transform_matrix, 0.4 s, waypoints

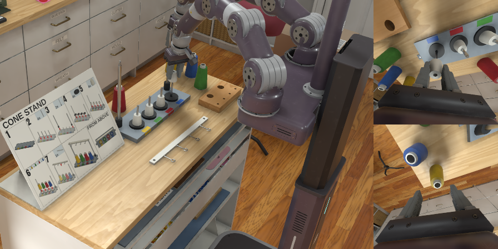R 651 -299 132, 18 -4 -98, 18 98 0, 70. L 523 -87 114, 16 -9 -98, 50 86 0, 31. Base. Camera -371 1495 1188, 37 -72 -59, -85 -51 9
right matrix: -0.968 0.181 0.176 0.651 0.177 0.983 -0.037 -0.299 -0.180 -0.004 -0.984 0.132; gripper: 0.070
left matrix: -0.849 0.503 0.160 0.523 0.495 0.864 -0.089 -0.087 -0.183 0.003 -0.983 0.114; gripper: 0.031
base: 0.000 0.000 0.000

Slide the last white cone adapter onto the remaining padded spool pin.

right matrix: -0.968 0.181 0.176 0.650 0.177 0.983 -0.037 -0.299 -0.180 -0.005 -0.984 0.132
left matrix: -0.849 0.503 0.162 0.523 0.495 0.864 -0.090 -0.088 -0.186 0.003 -0.983 0.063; gripper: 0.027
